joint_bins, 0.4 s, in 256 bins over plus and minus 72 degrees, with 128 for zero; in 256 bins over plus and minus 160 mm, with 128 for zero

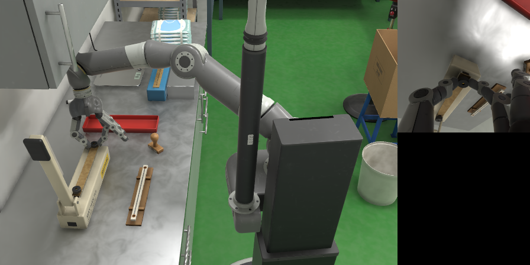R joints -50 59 31 52 -45 100 117, 322 633 1001, -25 -6 -97, 25 -97 0, 19, tips 0 -23 175, 30 108 170, 0 19 178, -30 108 170. Torso joints 775. Base. Camera -863 333 1980, 77 -5 -63, -8 -100 -2

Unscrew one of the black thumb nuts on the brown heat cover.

127 129 127 125 126 131 121 43 128 116 131 128 128 128 128 146 134 128 128 128 128 128 128 128
